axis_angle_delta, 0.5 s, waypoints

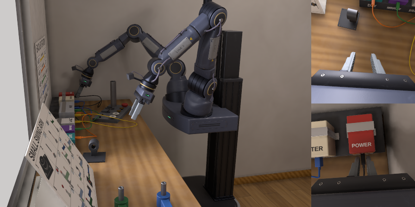R 636 -384 63, 44 -1 -90, -1 -100 1, 16. L 418 335 142, 44 1 -90, 1 -100 0, 40. Base. Camera 646 1603 548, -24 -93 -27, -97 24 1

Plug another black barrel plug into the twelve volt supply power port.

right position: -3.8 0.0 5.5; rotation: -0.09 0.11 0.99 0.5; gripper: 5.6
left position: 0.0 0.0 0.0
